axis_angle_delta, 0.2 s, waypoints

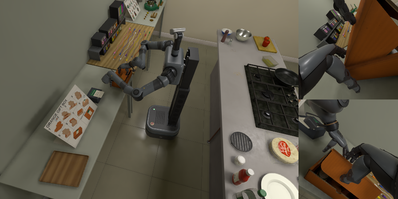R 520 30 1003, 21 -3 -98, 98 -5 21, 54, tips 17 11 124, 27 81 124, 6 81 125, -16 81 121. L 641 73 909, 5 -21 -98, -20 96 -21, 96, tips 17 12 122, 29 -106 123, 6 -107 125, -18 -107 121. Base. Camera 181 1247 2161, 2 -62 -78, -99 -13 7

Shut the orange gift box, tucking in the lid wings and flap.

right position: 0.1 0.0 -1.3; rotation: -0.25 -0.97 0.00 1.6; gripper: 5.1; thumb: 0.0 0.3 -0.1; index: 0.0 0.0 0.0; ring: 0.0 0.0 0.0
left position: 0.0 0.0 0.0; rotation: 0.12 -0.31 -0.94 0.2; thumb: 0.0 0.0 0.0; index: 0.0 0.0 0.0; middle: 0.0 0.0 0.0; ring: 0.0 0.0 0.0
base: 0.0 0.0 0.0
